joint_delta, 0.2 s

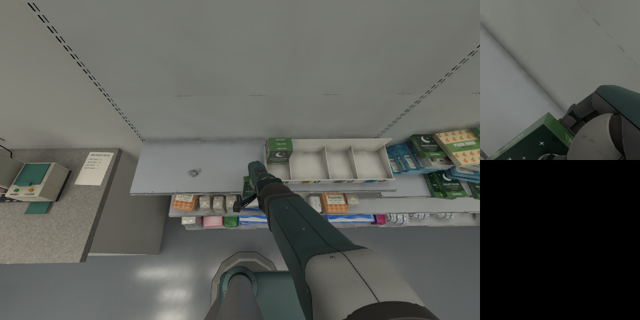R joints -97 12 131 -3 0, -12 467 303, -1 5 -100, -12 99 5, 17, tips 15 31 124, 21 62 125, 5 64 125. Torso joints 938. Base. Head 90 62. Camera -60 238 890, 0 47 -88, 100 0 0

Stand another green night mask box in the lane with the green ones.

R534527496428490485t503523492i499486495m500492497 B500500500 E499500
